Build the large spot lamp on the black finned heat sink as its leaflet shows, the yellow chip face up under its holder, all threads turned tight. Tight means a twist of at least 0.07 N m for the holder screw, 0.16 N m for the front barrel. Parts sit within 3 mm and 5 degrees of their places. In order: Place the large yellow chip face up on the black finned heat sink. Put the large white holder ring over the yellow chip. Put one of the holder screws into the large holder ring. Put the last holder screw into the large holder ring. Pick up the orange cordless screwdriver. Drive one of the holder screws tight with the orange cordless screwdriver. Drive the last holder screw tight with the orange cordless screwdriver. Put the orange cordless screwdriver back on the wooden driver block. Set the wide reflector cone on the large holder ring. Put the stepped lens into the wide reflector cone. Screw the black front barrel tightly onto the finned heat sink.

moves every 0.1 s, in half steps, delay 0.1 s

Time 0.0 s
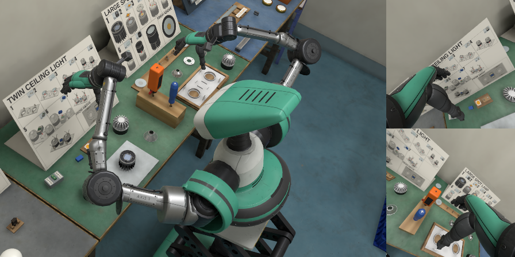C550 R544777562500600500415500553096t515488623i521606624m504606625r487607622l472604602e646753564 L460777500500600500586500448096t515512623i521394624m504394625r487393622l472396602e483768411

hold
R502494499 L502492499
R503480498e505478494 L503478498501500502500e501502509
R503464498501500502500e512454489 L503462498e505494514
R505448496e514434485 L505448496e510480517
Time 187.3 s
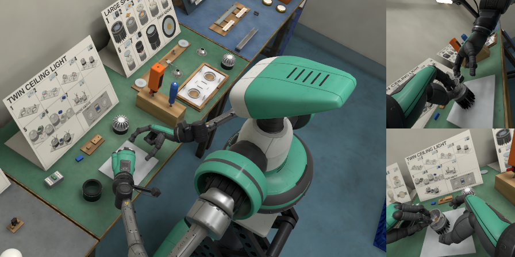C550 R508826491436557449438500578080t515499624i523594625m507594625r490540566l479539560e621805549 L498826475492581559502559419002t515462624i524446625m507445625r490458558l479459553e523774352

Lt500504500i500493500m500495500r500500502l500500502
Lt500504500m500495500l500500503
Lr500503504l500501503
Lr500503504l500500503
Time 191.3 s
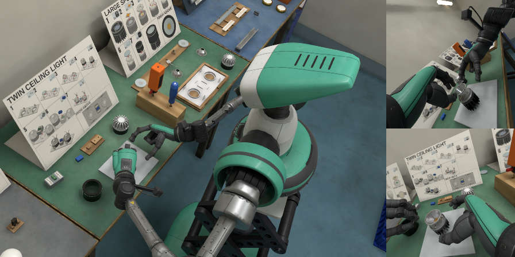C550 R508826491436557449438500578080t515499624i523594625m507594625r490540566l479539560e610809560 L498816470492581558501558419014t515468624i524438625m507438625r490460566l479461559e545772355

R499500503500508500500 L490498507500508500500 B501487520
R499500503500508500500 L492500506500508500500 B500488519
R501500502500506500500 L495500504500508500500 B500489517
R501498502500506500500 L494498502500506500500 B500491514
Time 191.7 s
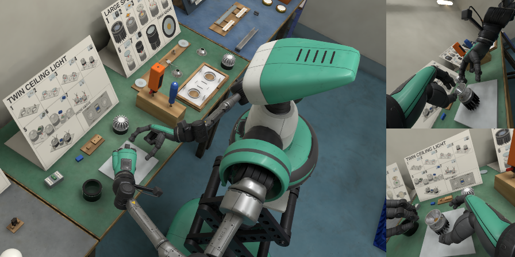C550 R508826491436557449438500579080t515499624i523594625m507594625r490540566l479539560e606810563 L498816470492581558501558419014t515468624i524438625m507438625r490460566l479461559e552775359

R501500502500504500500 L497498503500504500500 B500493511
R498500501500504500500 L496500501 B500494509
L496502501500502500500 B500496506
hold
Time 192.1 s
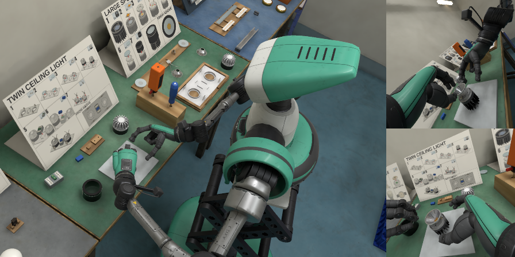C550 R508826491436557449438500578080t515499624i523594625m507594625r490540566l479539560e604811565 L498816470492581558502558419014t515468624i524438625m507438625r490460566l479461559e555776361

L500498500
hold
hold
hold
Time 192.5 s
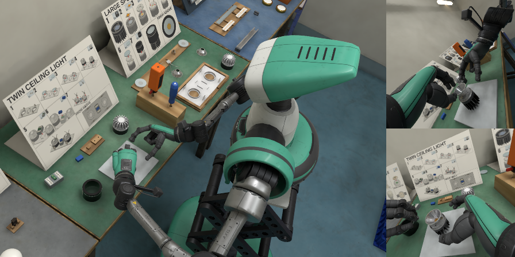C550 R508826491436557449438500578080t515499624i523594625m507594625r490540566l479539560e603811565 L498816469492581558501558419014t515468624i524438625m507438625r490460566l479461559e556777362

R504488505504498499500t500502500i500497500m500498500 L499502498502494495500t500502500i500498500m500498500
R504476511511496496500t500505500i500494500m500495500 L501504496505486490500t500508500i500492500m500493500
R501456525520492491500t500505500i500494500 L501506491510474479500t500513500i500487500m500487500
R493440539529488487500t500502500i500499500m500499500 L500508489513464472500t500517500i500484500m500484500
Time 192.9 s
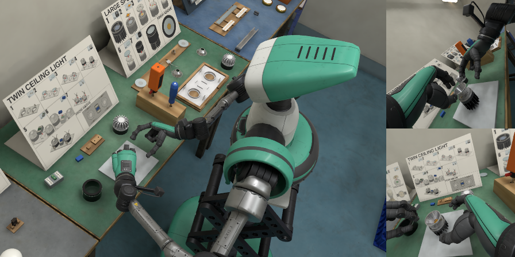C550 R509823493438561451437497577073t515502624i523590625m507591625r490540566l479539560e603810566 L498817469492580559509560420024t515472624i524433625m507434625r490460566l479461559e557776361

R477426553536484483500t500505500i500497500m500498500r500501498l500500498e445456537 L497512486517458466500t500518500i500483500m500483500
R461424563539480479500t500502500i500499500r500501500l501500500e433444539 L499514485518456462500t500518500i500483500m500483500
R455428574540478477500t500504500i500497500m500497500r500500499l500500499e437434544 L499514485517454460500t500515500i500486500m500486500
R454436583540476477500t500499500i501500500m500499500r500500501l500500501 L499512485517456460500
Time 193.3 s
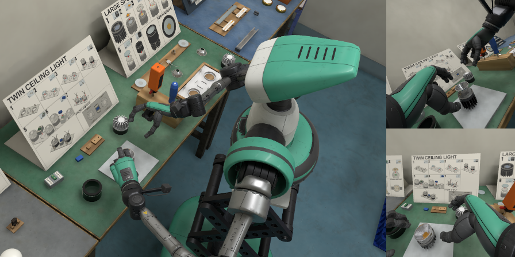C550 R504809505452579462427488567067t515506624i523587625m507588625r490541565l479539559e593802573 L498819466493575566547561436068t515494624i524411626m507412625r490460566l479461559e562775358

R458448594540474475500t500499500i500501500 L500512487517456460500
R462458601539474473500i500501500r500500501 L500514489517458458500
R464464605537474472500 L500514494516460456500
R464468607535474472500 L498514501516460456500
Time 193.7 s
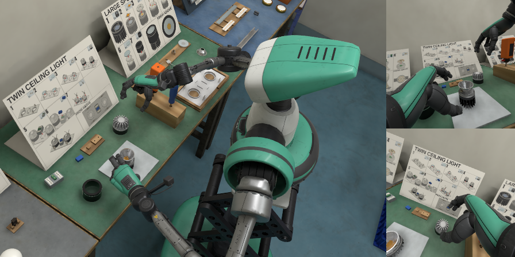C550 R497800525474594479414487550067t515506624i524588625m507588625r490540566l478539560e585788582 L498821464493569572579548462080t515501624i524406626m507406625r490460566l479461559e568775356

R464474607530474472500 L498516505516460456500
R464482607526480473500 L498516507518462455500
R467498608518490480500e497462516 L501514508516464456500
R471514608512502487500 L501514508515468458500
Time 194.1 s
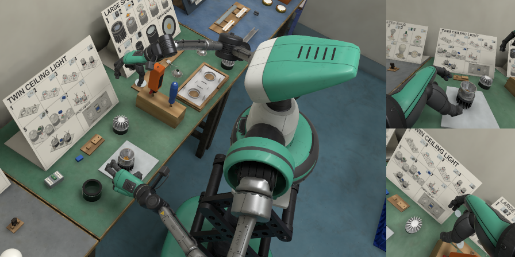C550 R490796548496600496406497534067t515506624i524588625m507588625r490540566l478539560e583778587 L497824465494561579597521491080t515501624i524406626m507406625r490460566l479461559e570778357

R473530608506514493500 L500510506510476469500e489506506
R475542605501520497500 L499508504507484478500e489502504
R470550598501522502500 L499502503502492489500e492500501
R464554588501518502500 L500500500501498496500
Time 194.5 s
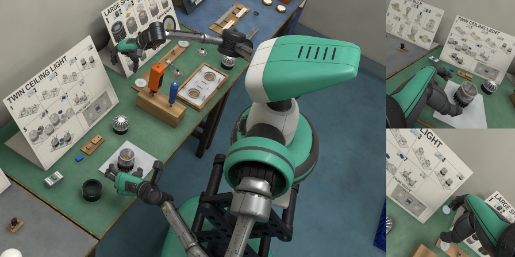C550 R485802570501600499409501542067t515506624i524588625m507588625r490540566l478539560e585775589 L497826466493557582600501508080t515501624i524406626m507406625r490460566l479461559e568780358

R453562568501512502500
R443566553501506502500
R437570542 L500500500
R435570537
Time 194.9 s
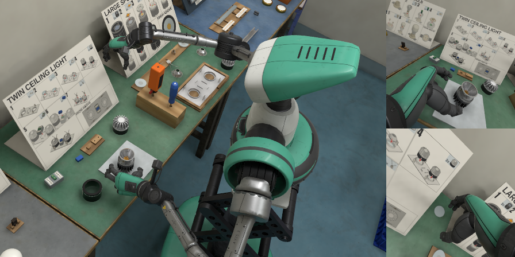C550 R476815584501600499413501549067t515506624i524588625m507588625r490540566l478539560e582777586 L497826466494558581600500508080t515501624i524406626m507406625r490460566l479461559e568780358

R439568531
R449562525
R466546517
R479530508
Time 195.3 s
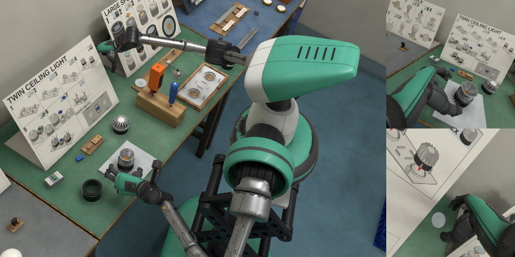C550 R465828591501600499413501549067t515506624i524588625m507588625r490540566l478539560e572779578 L497826466494558581600500508080t515501624i524406626m507406625r490460566l479461559e568780358

R490512502
hold
hold
hold
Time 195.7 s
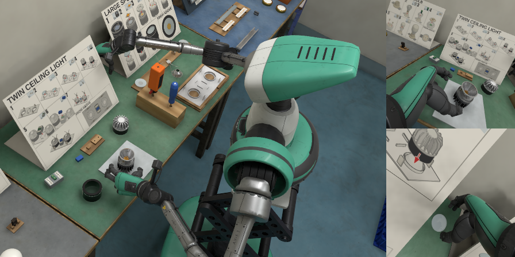C550 R463831591500600500413500549067t515506624i524588625m507588625r490540566l478539560e569779576 L497826466494558581600500508080t515501624i524406626m507406625r490460566l479461559e568780358

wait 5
R498500501
hold
hold
hold
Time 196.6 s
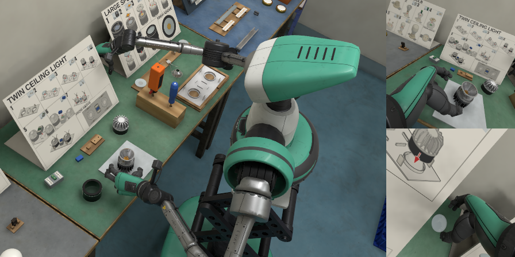C550 R463831591500600500413500549067t515506624i524588625m507588625r490540566l478539560e569779575 L497826466494558581600500508080t515501624i524406626m507406625r490460566l479461559e568780358

R500510500
R500524500501502502500
R500540500
R499548498503500503500
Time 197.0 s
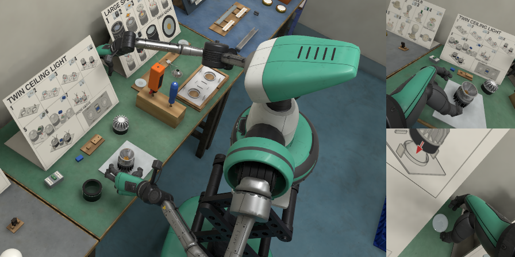C550 R462834591499600500413499549067t515506624i524588625m507588625r490540566l478539560e569780575 L497826466494558581600500508080t515501624i524406626m507406625r490460566l479461559e568780358

R499546498
R500538500501500502500
R500526500
R502518499
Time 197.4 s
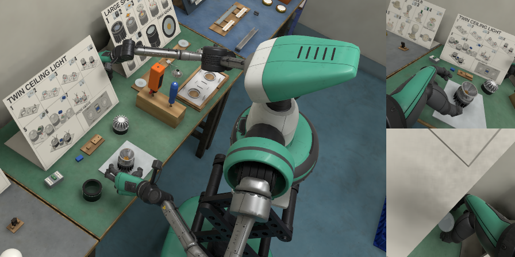C550 R462843591498600501413498549067t515505624i524588625m507588625r490540566l478539560e569783572 L497826466494558581600500508080t515501624i524406626m507406625r490460566l479461559e568780358

R503514501
R503514501t501501500
hold
hold
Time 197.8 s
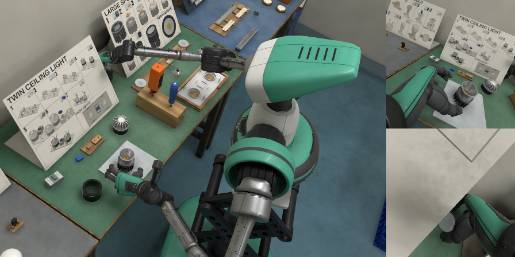C550 R462843591498600500413498549067t514506624i524588625m507588625r490540566l478539560e568783572 L498826466494558582600500508080t515501624i524406626m507406625r490460566l479461559e568780358

R503510501
R503506501t502501501
hold
hold
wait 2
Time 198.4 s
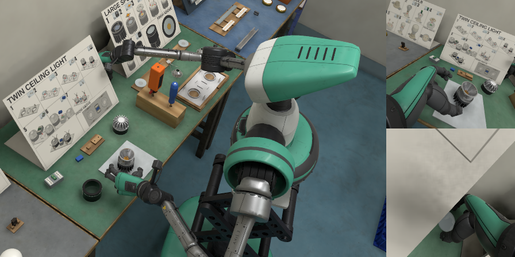C550 R462843591498600501413498549067t515506625i524588625m507588625r490540566l478539560e568783572 L498826466494558581600500508080t515501624i524406626m507406625r490460566l479461559e568780358

Rt501504500i500494500m500495500
Rt500504500
Ri500495500m500495500
Rt500504500i500495500m500495500
Rt501505500i500495500m500495500
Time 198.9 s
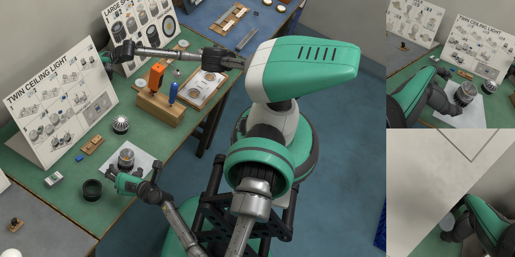C550 R462843591498600501413498549061t514507624i524582625m507583625r490540566l478539560e569783572 L498826466494558581600500508080t515501624i524406626m507406625r490460566l479461559e568780358

Ri500495500m500495500
Ri500495500m500495500
Rt501505500i500495500m500495500
Rt501506500i500495500m500495500
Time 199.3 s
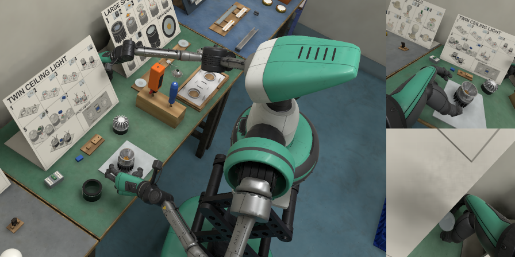C550 R462843591498600501413498549055t514507624i524576625m506577625r490540566l478539560e569783572 L498826466494558581600500508080t515501624i524406626m507406625r490460566l479461559e568780358

Rt501501500i500495500m500495500
Ri500501500m500495500
Rt501504500i500499500m500499500
Rt501507500m500500499r500500498l501500498
Rr500500497
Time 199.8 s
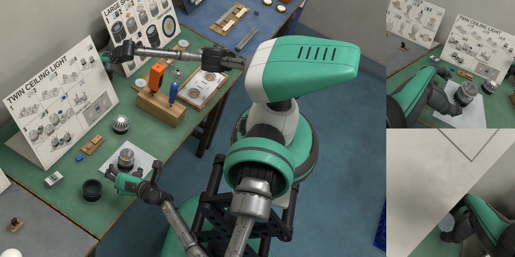C550 R462843591498600501413498549051t515506624i524573625m506571626r490540566l478539560e569783572 L498826466494558581600500508080t515501624i524406626m507406625r490460566l479461559e568780358

Rt501508500i500498499m500498499l501500497
Rr500500497
Ri500498500l500501498
Rr500501498
hold
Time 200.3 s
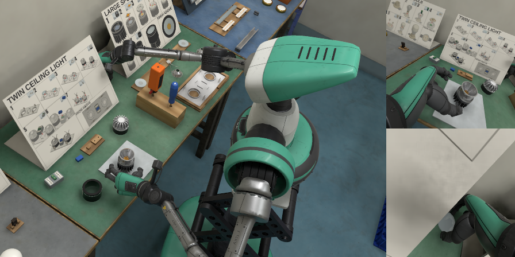C550 R462843591498600501413498549050t515507624i524572625m507572625r490541561l479540556e569783572 L498826466494558581600500508080t515501624i524406626m507406625r490460566l479461559e568780358

R501504502l500500499
Re501494504
R501502502
R501500502
R500498500
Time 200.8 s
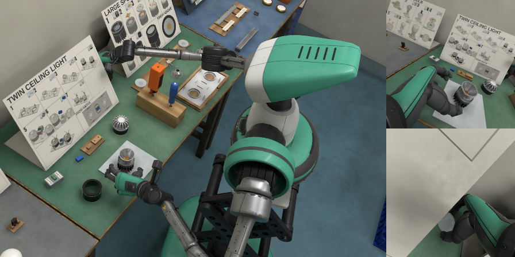C550 R462843591498600501413498549049t515507624i524572626m507572625r490541561l479540555e569782573 L498826466494558582600500508080t515501624i524406626m507406625r490460566l479461559e568780358

R500494500
R500492500
R500492500t500506500i499497499m500498500
R500490500i499496499m500497500
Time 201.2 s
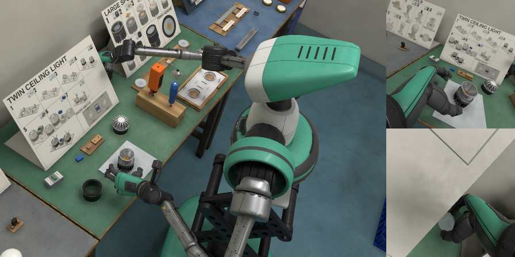C550 R462842591498600501413498549047t515510624i524572626m507571625r490541561l479540555e569782573 L497826466494558581600500508080t515501624i524406626m507406625r490460566l479461559e568780358

R500486500
R500480500t499505500i500498500m500495499
R500478500
R501476502
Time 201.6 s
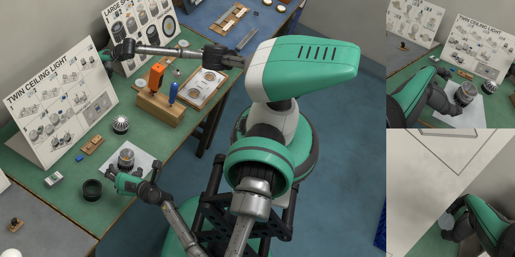C550 R462840591498600501413498549044t515511624i523568625m507572626r490541561l479540555e569782574 L497826466494558581600500508080t515501624i524406626m507406625r490460566l479461559e568780358

R501476502
R500480500
R499490498
hold
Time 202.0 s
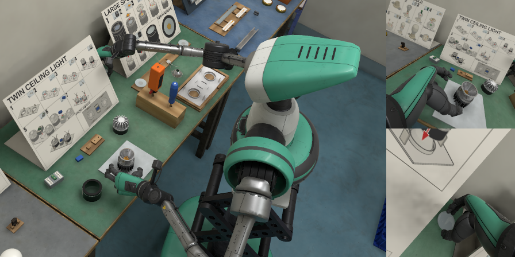C550 R462835591498600501413498549044t514511624i523568625m507572626r490541561l479540555e570780575 L497826466494558581600500508080t515501624i524406626m507406625r490460566l479461559e568780358

hold
hold
hold
R500510500
R500522500
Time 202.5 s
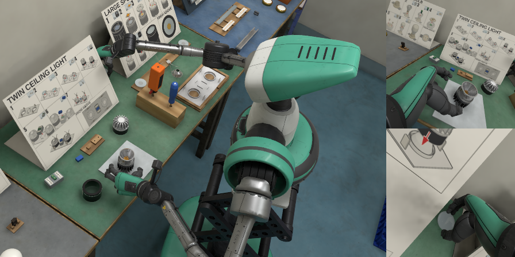C550 R462835591498600501413498549044t514511624i523568625m507572626r490541561l479540555e570780575 L497826466494558581600500508080t515501624i524406626m507406625r490460566l479461559e568780358

R502530499
R500528500
R501522502
R501514502
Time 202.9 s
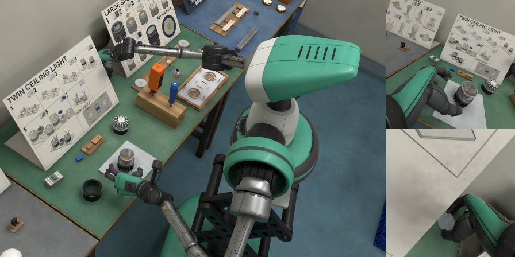C550 R462841591498600501413498549044t514511624i523568625m507572626r490541561l479540555e569782573 L497826466494558581600500508080t515501624i524406626m507406625r490460566l479461559e568780358

R500506500
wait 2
Rt500502500m500497499
Rt501500500m500499500
Rt500499500i500501500m500501500
Rt500498500i500502500m500502500
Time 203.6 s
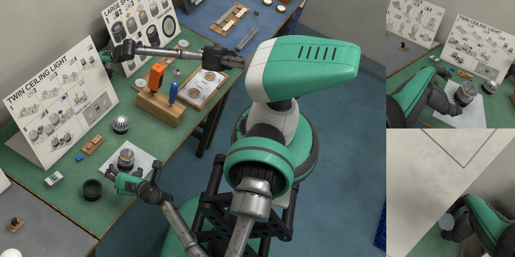C550 R462842591498600501413498549045t515510624i523568625m507572626r490541561l479540555e569782573 L497826466494558581600500508080t515501624i524406626m507406625r490460566l479461559e568780358

Rt500498500i500503500m500503500
Rt500497500i500504500m500504500
Rt500493500i500516501m500512500r500500502l500500502
Rt500493500i500520500m500513499
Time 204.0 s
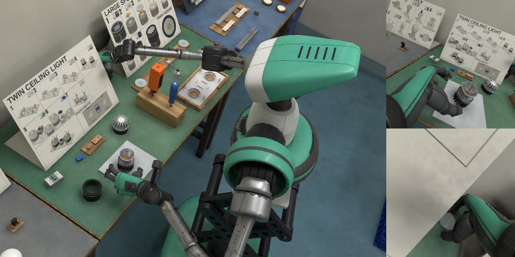C550 R462842591498600501413498549051t514507624i523571625m507576626r490541561l479540555e569782573 L497826466494558581600500508080t515501624i524406626m507406625r490460566l479461559e568780358

Rt500497500i500514500
Rt501501500i500504500r500500502l500500502
Rt501504500m500501500
Rr499500502
R500500500499500498500t500502500l500500501
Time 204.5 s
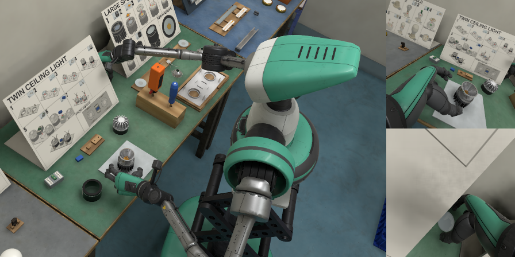C550 R462842591498600501413498549069t515504624i523588625m507588625r490541564l478540558e569782573 L497826466494558581600500508080t515501624i524406626m507406625r490460566l479461559e568780358

R502500499498500494500r500499501
R501498497496500495500r500499501
Rl501499501
hold
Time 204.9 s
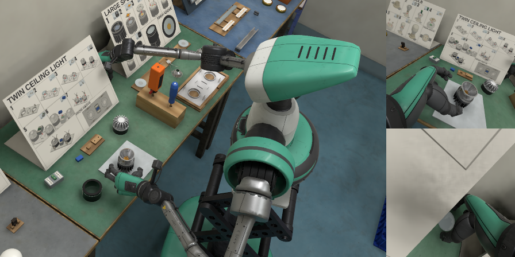C550 R463842591501600500413501549067t515506624i523587626m507588625r490540565l478540559e568782572 L497826466494558581600500508080t515501624i524406626m507406625r490460566l479461559e568780358

hold
R501504502t500502500m500499500
R503508501t500505500i500498500m500498500r500501498l500500498
R503510501t500502500i500499500m500499500r500501500l501500500
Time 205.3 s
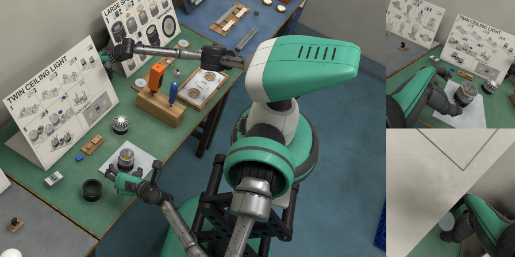C550 R463842591501600499413501549066t515507624i523587626m507587625r490540566l479539560e568782572 L497826466494558581600500508080t515501624i524406626m507406625r490460566l479461559e568780358

R502508499t500504500i500498500m500497500r500500499l500500499
Rt500499500i501500500m499499500r500500501l500500501
hold
Rr500500501
Rt500498500m500498501
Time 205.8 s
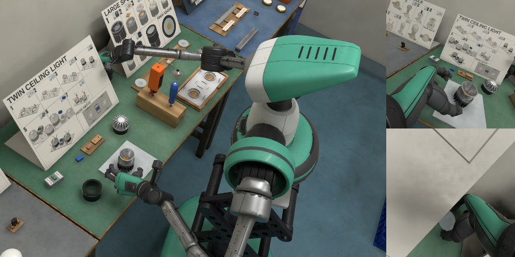C550 R463843591500600499413500549062t515509624i524586626m506587625r490540566l479539559e568782572 L498826466494558581600500508080t515501624i524406626m507406625r490460566l479461559e568780358

hold
Rt500498500
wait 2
R503506501502500499500
hold
R503506501500500500500
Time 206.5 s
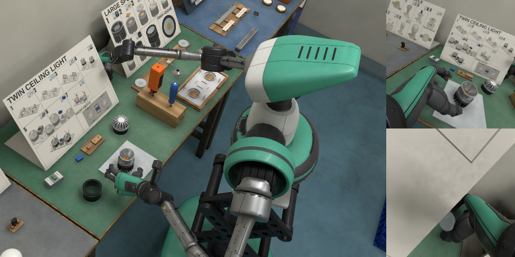C550 R463843591499600501413499549064t515507624i524586626m506586625r490540566l479539560e568782572 L498826466494558581600500508080t515501624i524406626m507406625r490460566l479461559e568780358

Rt500501500m500498500
hold
Rt500503500i499497500m500496500
Rt500505500i499495500m500495500
hold
